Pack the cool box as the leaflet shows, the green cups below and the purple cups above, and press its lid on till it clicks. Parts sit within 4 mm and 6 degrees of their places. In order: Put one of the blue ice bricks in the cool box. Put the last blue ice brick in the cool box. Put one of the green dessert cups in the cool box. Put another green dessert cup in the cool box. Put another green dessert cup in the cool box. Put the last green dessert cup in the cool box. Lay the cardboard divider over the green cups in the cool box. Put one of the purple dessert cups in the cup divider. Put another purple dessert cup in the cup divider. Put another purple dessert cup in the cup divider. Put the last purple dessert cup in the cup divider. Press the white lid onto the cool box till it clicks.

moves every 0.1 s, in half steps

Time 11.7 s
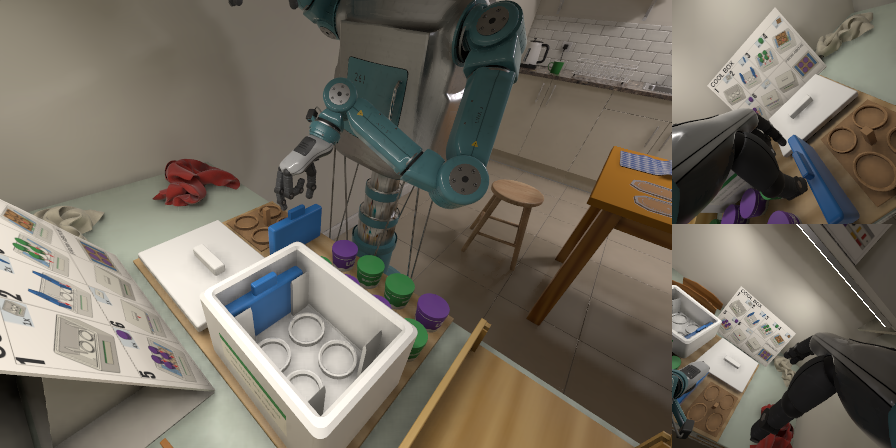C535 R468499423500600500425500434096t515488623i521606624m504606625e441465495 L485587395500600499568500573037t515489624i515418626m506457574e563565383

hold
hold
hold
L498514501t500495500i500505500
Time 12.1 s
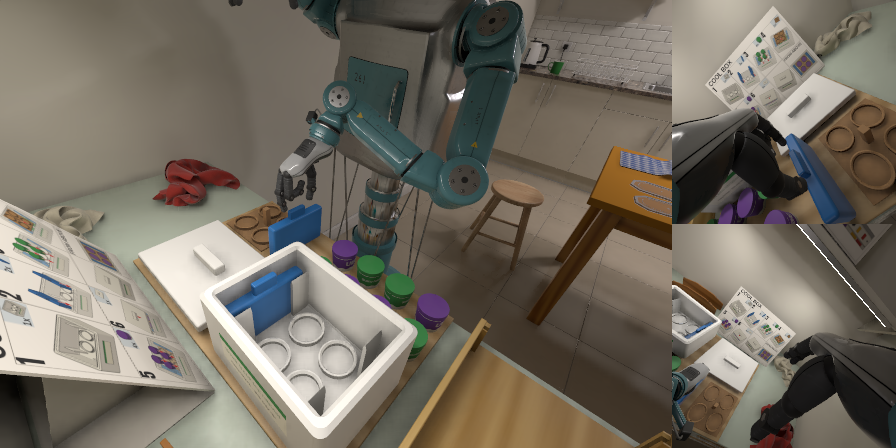C535 R468499423500600500425500434096t515488623i521606624m504606625e441465495 L484588396500600500568500573037t515489624i515418626m506457574e563565384

L498528501
L500528500t500495500i500505500
L500518500501500502500t500496500i500505500
L500510500t500496500i500505500
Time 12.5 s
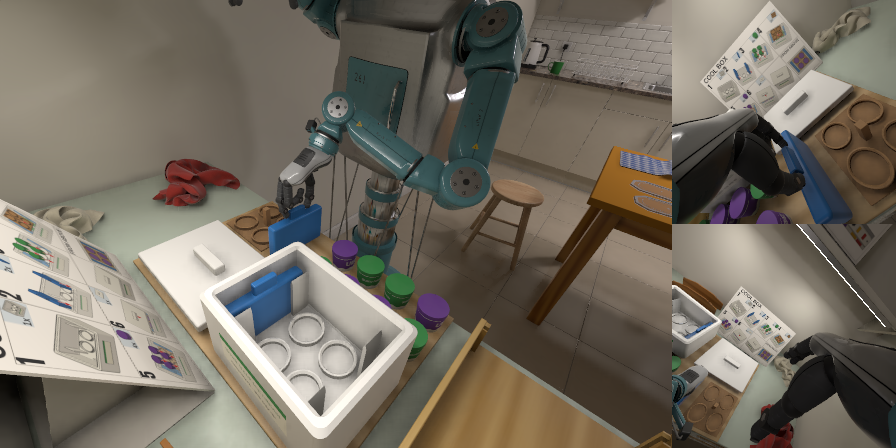C535 R468499423500600500425500434096t515488623i521606624m504606625e441465495 L484593396500600500568500573028t515483624i515424626m506457574e565566385

Lt500496500i500506500
Lt500496500i499500500
Lt500498500i500504499
Lt500491499i501512498m500500498
Lt501484497i502519496m500500497
L500496500t501482496i502519495m500500497
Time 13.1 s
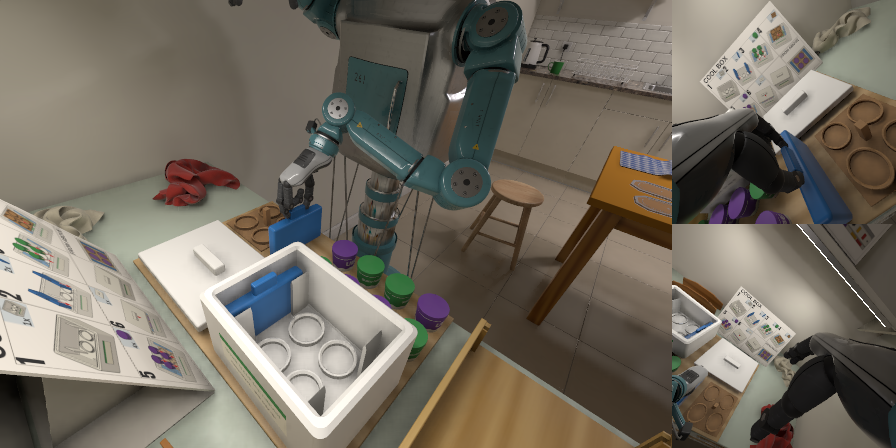C535 R468499423500600500425500434096t515488623i521606624m504606625e441465495 L484593396500600500568500573024t515481624i515427625m506457572e565566385

L500490500t501481496i502519495m500500497
L499474498m500500497
L499456496m500500497e483486487
L502436493m500500497e477478482
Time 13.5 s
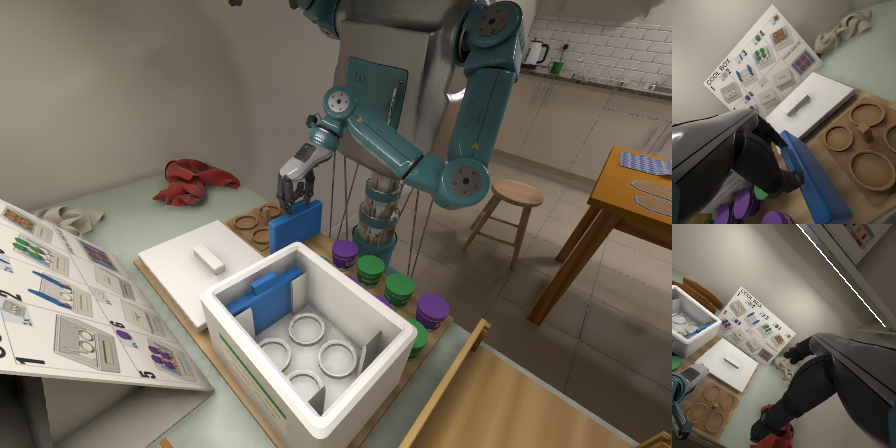C535 R468499423500600500425500434096t515488623i521606624m504606625e441465495 L484588395500600500568500573024t515481624i515428625m506457569e564565384

L504422486
L505410477m500500497
L508404466
L514406451e484452457
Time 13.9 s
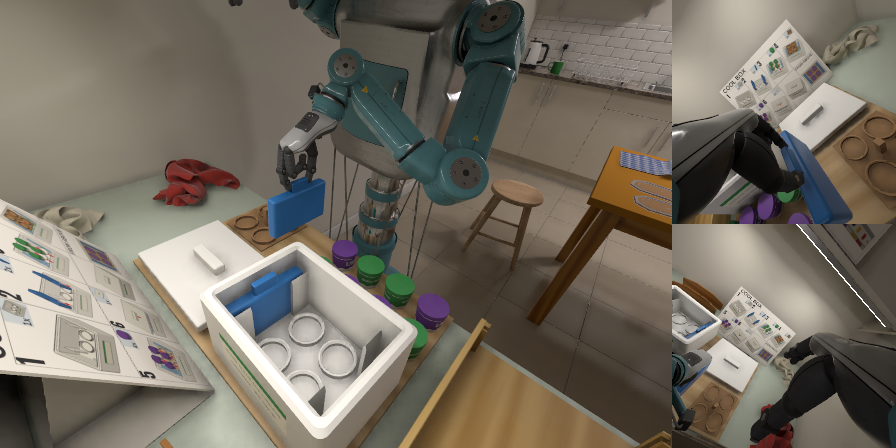C535 R468499423500600500425500434096t515488623i521606624m504606625e441465495 L486571391499600500568500573024t515481624i515428625m506456565e558559379

L519414435499502498500m500499498e503434436
L523426419e528418424
L524438410e551412423
L528452403e570414431
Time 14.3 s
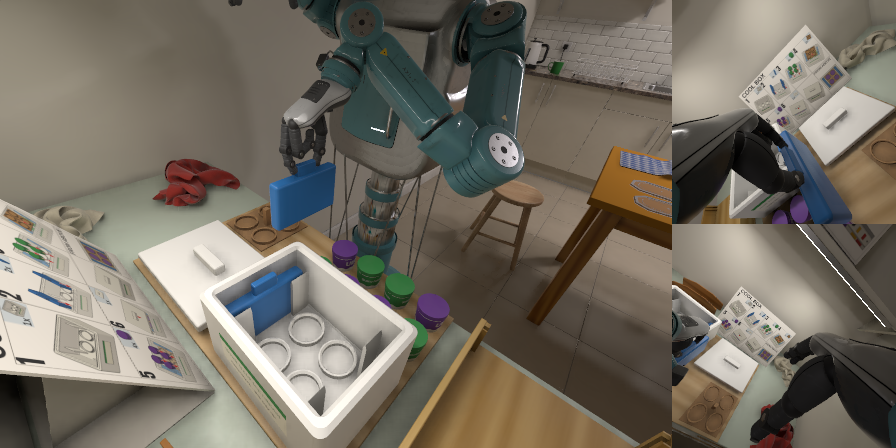C535 R468499423500600500425500434096t515488623i521606624m504606625e441465495 L490555375500600500569500572024t515481624i515428625m506456563e564544365

L530462398e575436451
L530472392e571458471
L530480392
L530486390500502500500
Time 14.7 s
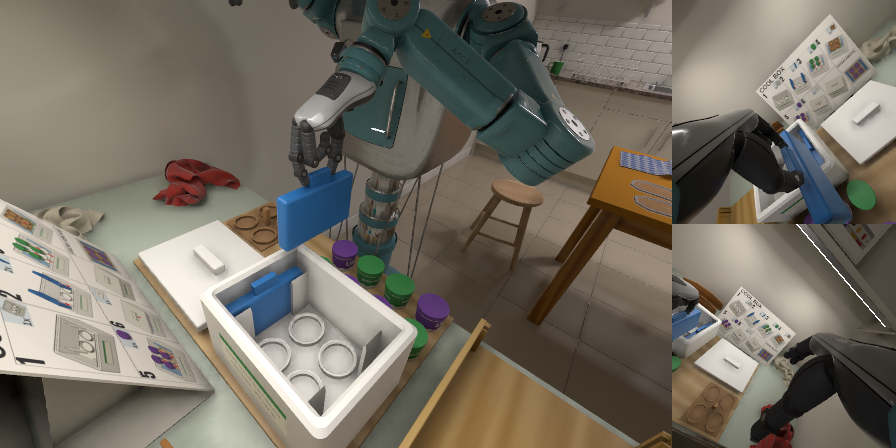C535 R468499423500600500425500434096t515488623i521606624m504606625e441465495 L497549353500600500569500572024t515481624i515428625m506455563e578533357

L532490389
L532494389
L532498391
L530504392
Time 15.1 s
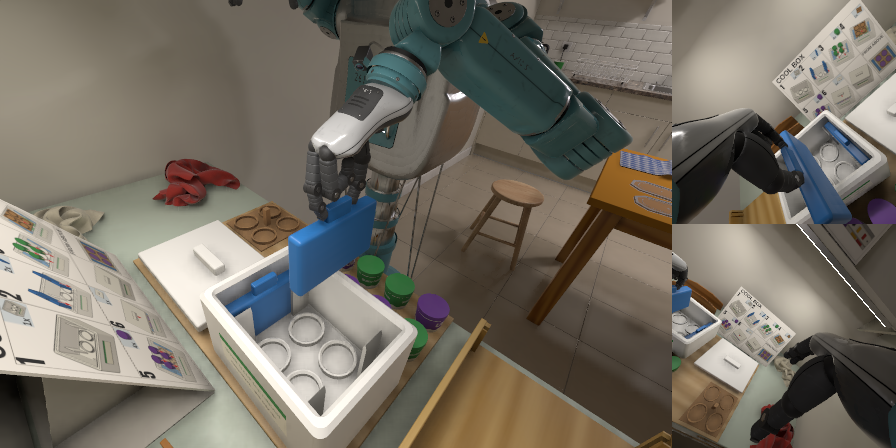C535 R468499423500600500425500434096t515488623i521606624m504606625e441465495 L504548330500600501570499572024t515481624i515428625m506456563e587530356

L530508396498500501500
L525512408
L521516422
L517518442
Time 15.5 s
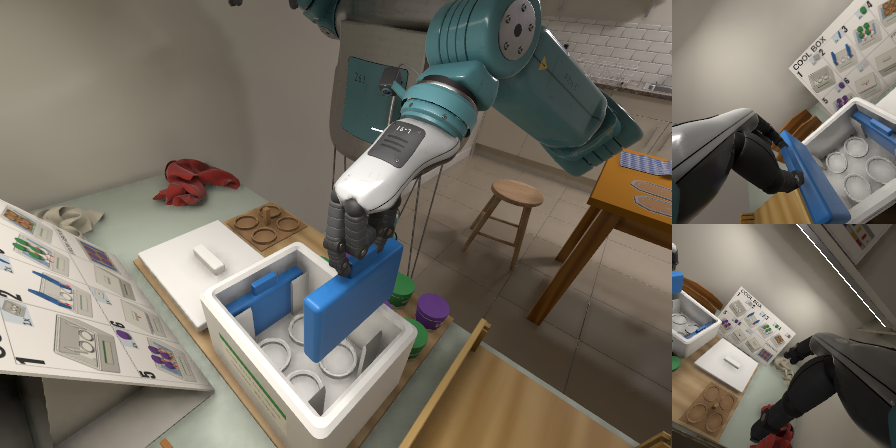C535 R468499423500600500425500434096t515488623i521606624m504606625e441465495 L510551310500600500570500572024t515481624i515428625m506456563e588528356

L511516461
L506512479
L501506491
L501502497
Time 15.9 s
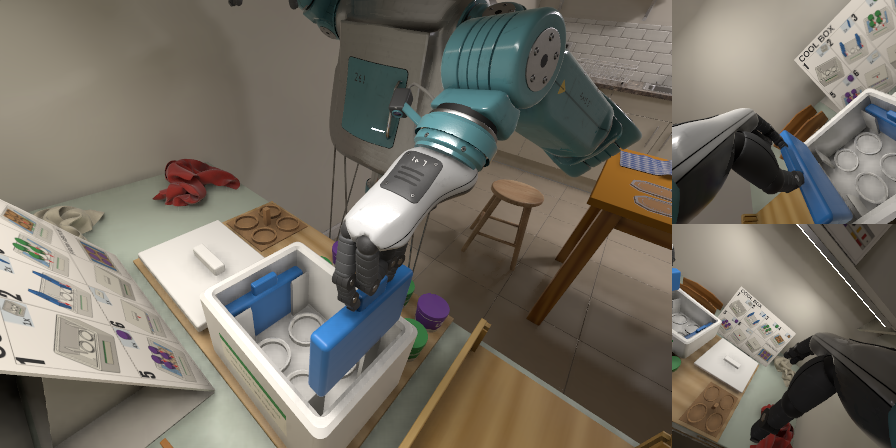C535 R468499423500600500425500434096t515488623i521606624m504606625e441465495 L511554304500600500570500572024t515481624i515428625m506456563e588529356

L500500500
L500498500500502500500
hold
L500498500500500500500t500480496m500499499
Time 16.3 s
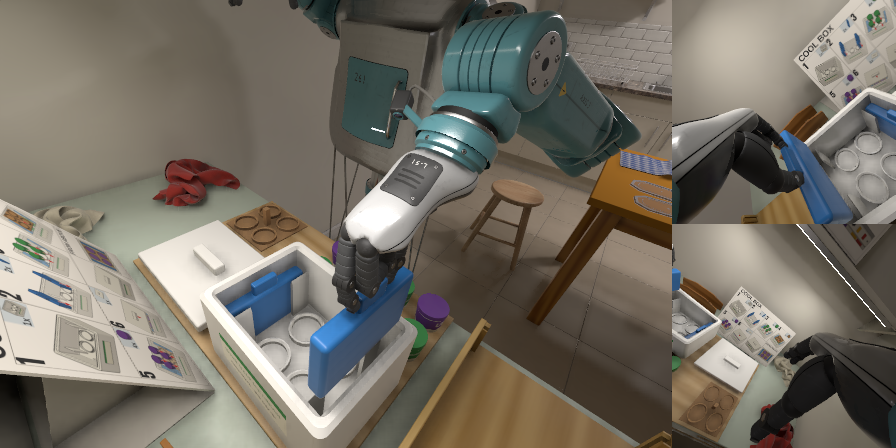C535 R468499423500600500425500434096t515488623i521606624m504606625e441465495 L511554304500600500570500571024t515481624i515428625m506456563e588529356

L499500503
L499504503500502500500
L498514501
L498528501
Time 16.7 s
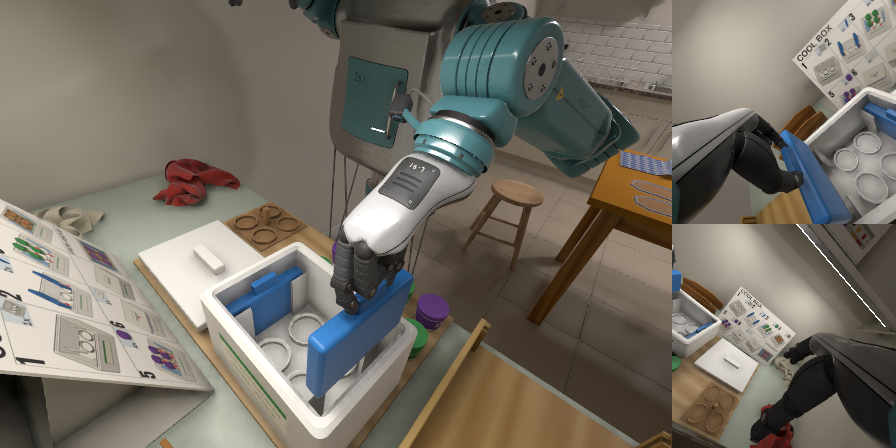C535 R468499423500600500425500434096t515488623i521606624m504606625e441465495 L511556304500600500571500571025t514481624i515428625m506455562e588529356

L501536497
L506540494
L506552494
L503572497
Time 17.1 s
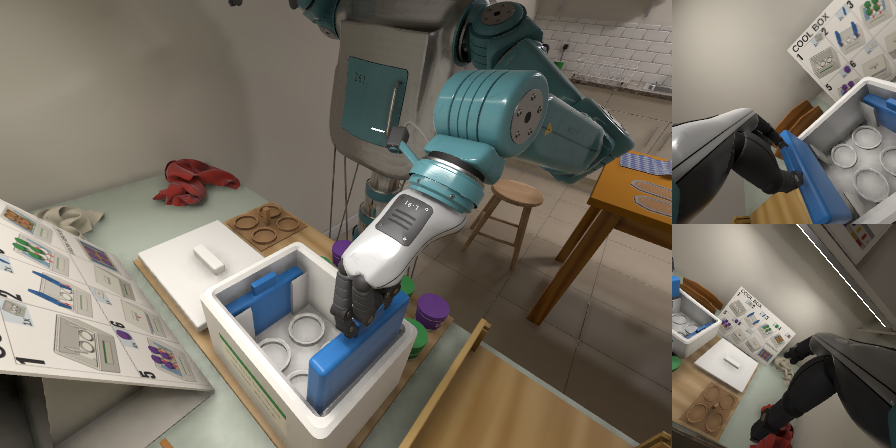C535 R468499423500600500425500434096t515488623i521606624m504606625e441465495 L512565303500600500571500571025t514481624i515428625m506455562e589532358

L500590500
L500600500
L501586502
L501558502
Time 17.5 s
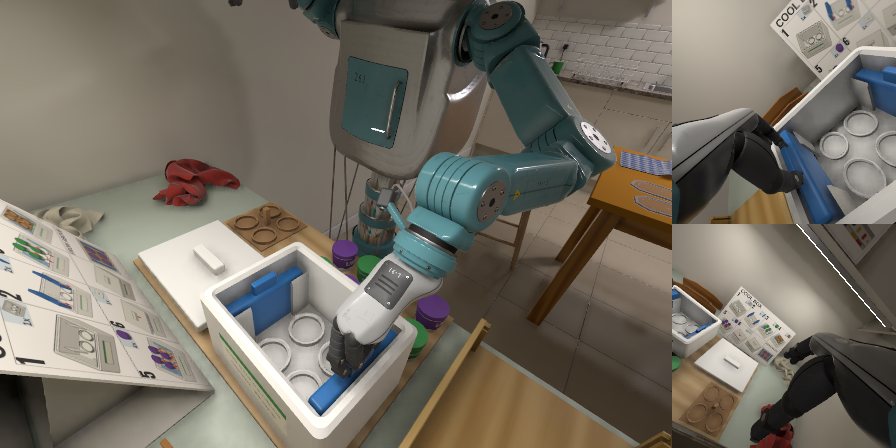C535 R468499423500600500425500434096t515488623i521606624m504606625e441465495 L512585303500600500571500571025t514481624i515428625m506455562e589539361

L500528500
hold
L500498500
hold
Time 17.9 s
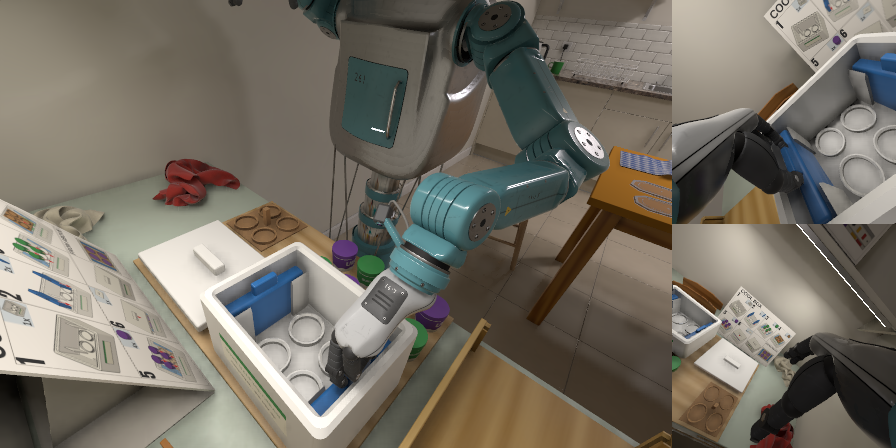C535 R468499423500600500425500434096t515488623i521606624m504606625e441465495 L512588303500600500571500571025t514481624i515428625m506455562e589541361

hold
L500500500t501485497i502514497
L500502500t501495499i501505499
Lt500501500i500499500
Lt500501500i500499500
Lt500502500i500498500
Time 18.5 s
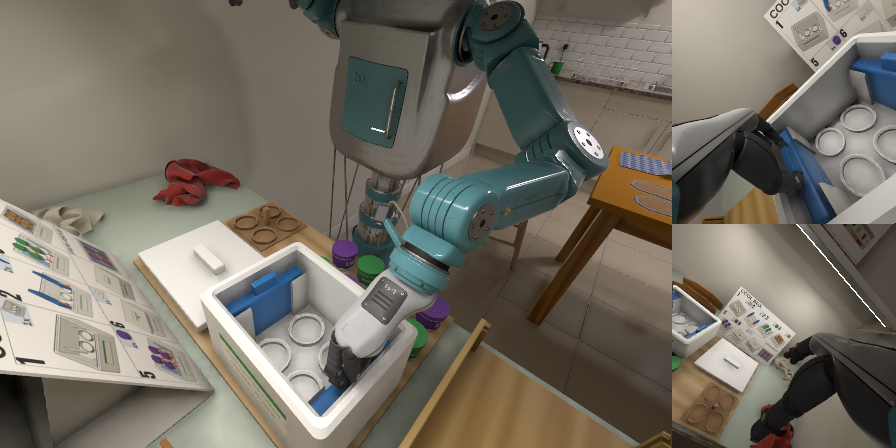C535 R468499423500600500425500434096t515488623i521606624m504606625e441465495 L512589303500600500571500571027t514482624i515426625m506455562e589541362

Lt500502500i500498500
L500488500t500505500i500495500m500501502
L501472504499498498500t500509500i500490500m500502506
L507448515499490496500t500510500i500489500m500502507
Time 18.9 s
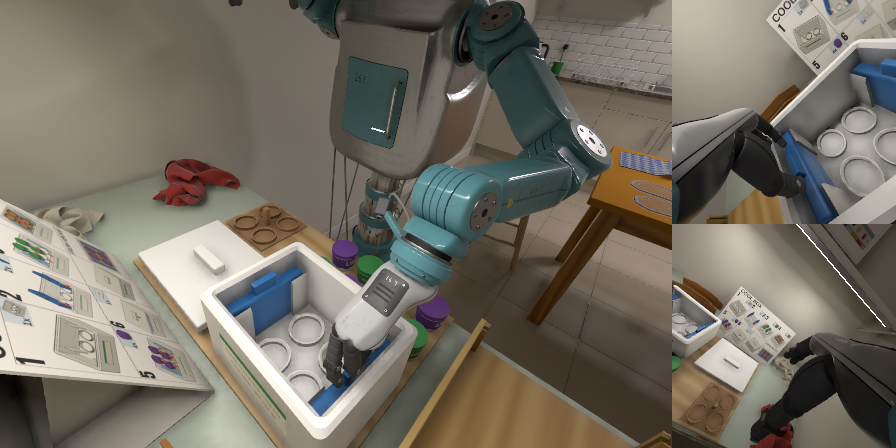C535 R468499423500600500425500434096t515488623i521606624m504606625e441465495 L512585304501600500570500571037t514490625i515418625m506456566e589540361

L515434529498482494500t501507500m500501507
L528444556496476493500t501503500m500500506
L541468581495474491500
L549490595497472490500
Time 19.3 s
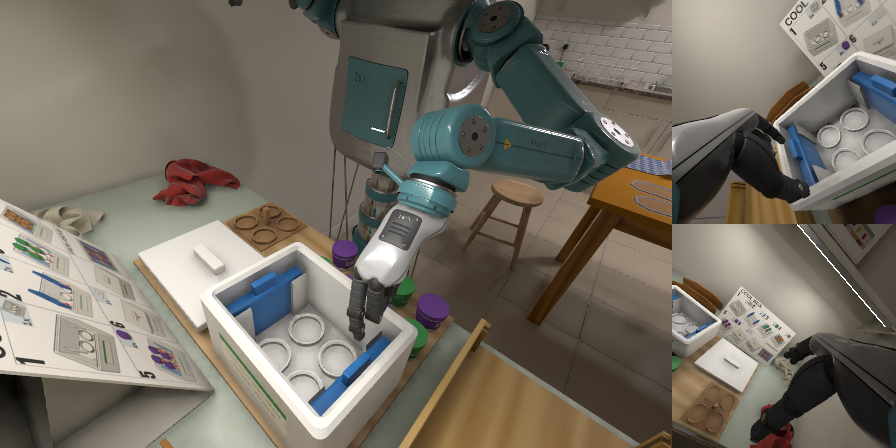C535 R468499423500600500425500434096t515488623i521606624m504606625e441465495 L519575317506600497557499582045t515494625i515413625m506457573e597537361

L551504599497472490500m500500501
L550516597497472490500
L549526595497472490500
L549534595499472490500
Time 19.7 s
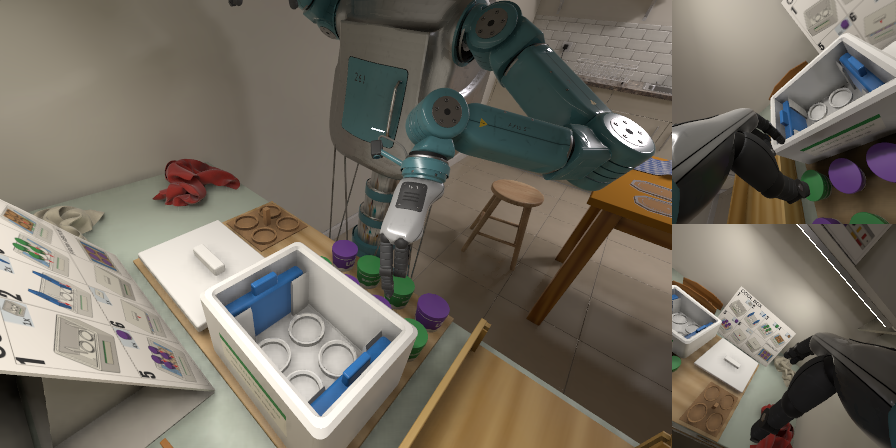C535 R468499423500600500425500434096t515488623i521606624m504606625e441465495 L529578337513599495539499592045t515494625i515413625m506457574e605537364

L546542592499472490500
L542556585499472490500e497534518
L538570574496472489500
L528582554497474490500
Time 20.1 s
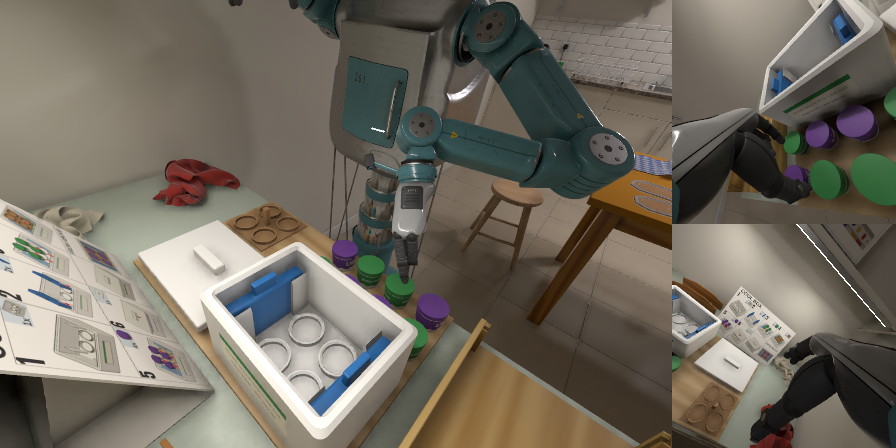C535 R468499423500600500425500434096t515488623i521606624m504606625e441465495 L537588352519598496522499598045t515494625i515413625m506457574e606544368

L515584535498476492500
L507566517498482492500
L502544506498490494500
L500522500499496498500
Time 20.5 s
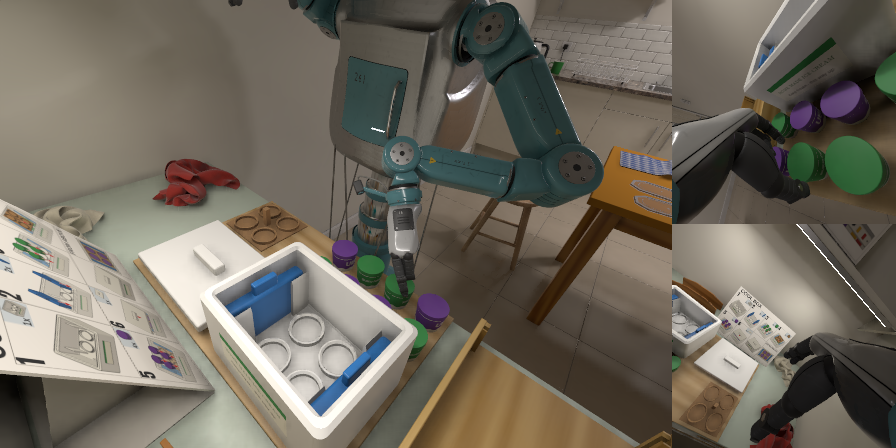C535 R468499423500600500425500434096t515488623i521606624m504606625e441465495 L539603357524597498508500600045t515494625i515413625m506457574e602553373

hold
hold
hold
L500514500t500496500i501505500
L500528500
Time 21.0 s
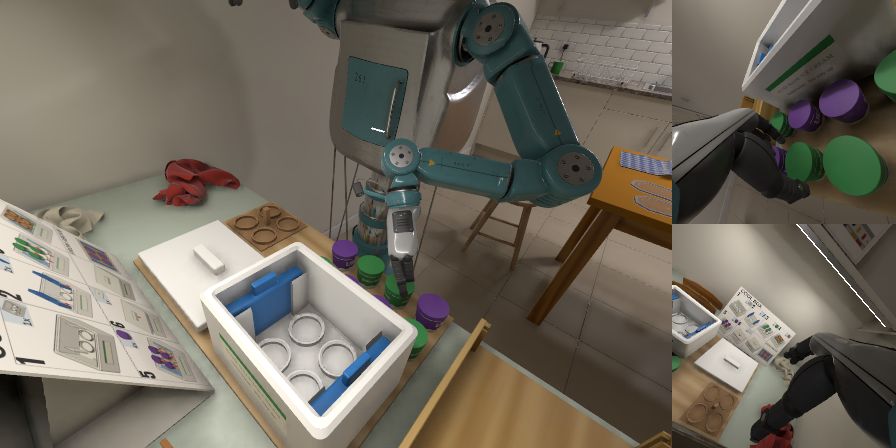C535 R468499423500600500425500434096t515488623i521606624m504606625e441465495 L539604357524597497508501600043t515494625i515414625m506457574e602553373

L500530500502500499500t500496500i500505500
L500520500t500497500i500505500
L500510500t500497500i500505500
Lt500497500i500501500
